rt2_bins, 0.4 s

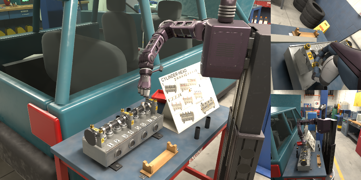R 362 -49 969, 0 -1 -100, -8 100 -1, 2, tips 9 29 90, 16 50 92, 5 37 55, -8 33 50, -17 33 45. Base. Camera 214 1143 1559, 16 -90 -41, -98 -18 2

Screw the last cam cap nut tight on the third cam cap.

0 128 128 128 129 128 105 255 129 129 127 128 128 128 128 129 126 128 129 127 128 129 126 128 128 128
